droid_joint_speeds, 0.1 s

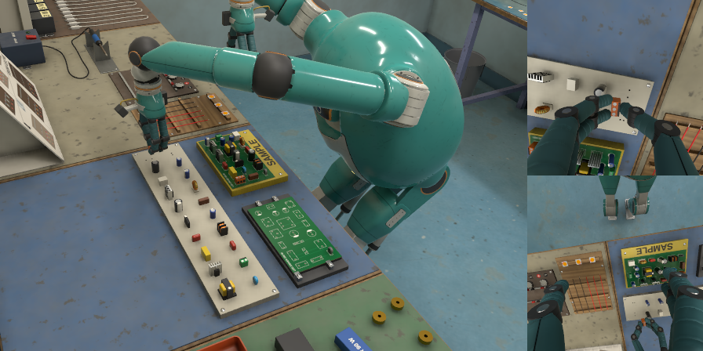R joints 145 64 -70 119 125 -98 1, 362 -87 207, 0 0 -100, 0 100 0, 126, tips 0 -75 146, 12 74 147, -12 74 147. L joints 139 32 -102 60 -63 84 -24, 611 8 66, 0 4 -100, 24 -97 -3, 9, tips 0 14 145, 12 -11 147, -12 -13 146. Torso joints 327. Base. Camera 802 1104 834, -32 -72 -61, -93 37 5

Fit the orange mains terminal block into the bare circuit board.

[0.01, 0.00, 0.00, -0.02, 0.01, -0.01, -0.01, 0.00, 0.000, 0.000, 0.000, 0.000, 0.000, 0.000, 0.000, 0.000, 0.000, 0.27, 0.85, -0.29, 1.18, 0.06, -0.32, 1.74, 1.00, 0.000, 0.000, 0.000, 0.000, 0.000, 0.000, 0.000, 0.000, 0.000, -0.006, 0.000, 0.000, 0.00]
